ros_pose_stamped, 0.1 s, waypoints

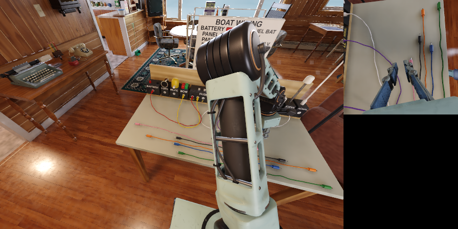R 488 -205 99, 11 -37 -92, -97 -25 -2, 22. Base. Camera -2 155 637, 68 17 -72, 24 -97 0
pose: {position: {x: 0.4880, y: -0.2052, z: 0.0995}, orientation: {x: 0.774, y: -0.603, z: 0.159, w: 0.112}}
gripper: {position: 0.0221}
base: {forward: 0.0000, left: 0.0000, turn_left: 0.000}

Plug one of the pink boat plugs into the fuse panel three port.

pose: {position: {x: 0.4537, y: -0.1930, z: 0.0690}, orientation: {x: 0.709, y: -0.678, z: 0.142, w: 0.131}}
base: {forward: 0.0000, left: 0.0004, turn_left: 0.000}
